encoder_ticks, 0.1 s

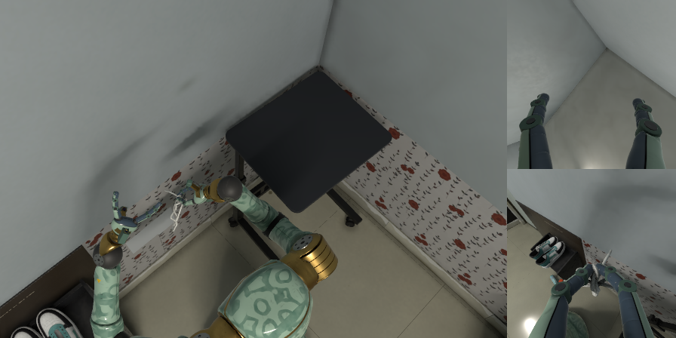R joints 39 14 -15 129 39 -97 93, 427 -50 1032, 63 52 -57, 64 -77 1, 0, tips 0 -2 98, 0 8 99. L joints 55 36 -24 115 0 26 -45, 371 81 1301, 2 -66 75, 58 62 54, 83, tips 0 50 96, 0 -49 97. Torso joints 361. Camera -98 225 2291, 32 -34 -88, -68 -73 4
2486,2205,1880,3511,2497,941,3105,0,0,-2,98,0,8,99,2675,2461,1778,3353,2043,2339,1532,83,0,50,96,0,-49,97,361

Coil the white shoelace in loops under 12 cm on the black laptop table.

2486,2204,1880,3512,2497,942,3105,0,0,11,91,0,-11,89,2623,2435,1778,3321,2247,2163,1691,83,0,50,96,0,-49,97,361
